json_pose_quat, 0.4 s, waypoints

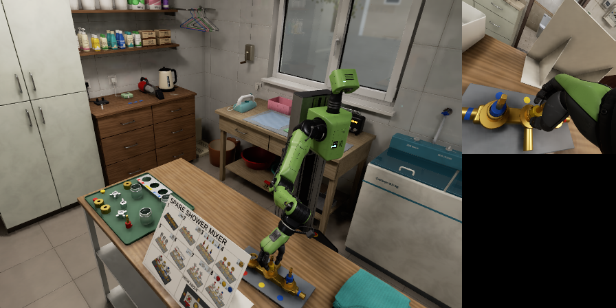R 533 -599 901, 2 1 -100, 3 -100 -1, 30, tips 15 24 124, 24 68 125, 6 69 125, -10 43 57. Base. Camera 1189 -1072 1775, -81 36 -47, 39 92 3
{"arm": {"position": [0.533, -0.599, 0.901], "rotation": [0.007, -1.000, -0.017, -0.011], "gripper": 0.030, "thumb": [0.015, 0.024, 0.124], "index": [0.024, 0.068, 0.125], "middle": [0.006, 0.069, 0.125], "ring": [-0.010, 0.043, 0.057]}, "base": [0.000, 0.000, 0.000]}

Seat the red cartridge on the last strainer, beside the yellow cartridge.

{"arm": {"position": [0.542, -0.593, 0.970], "rotation": [0.001, -0.997, -0.081, -0.004], "gripper": 0.038, "thumb": [0.016, 0.021, 0.124], "index": [0.024, 0.073, 0.125], "middle": [0.006, 0.074, 0.125], "ring": [-0.010, 0.041, 0.065]}}
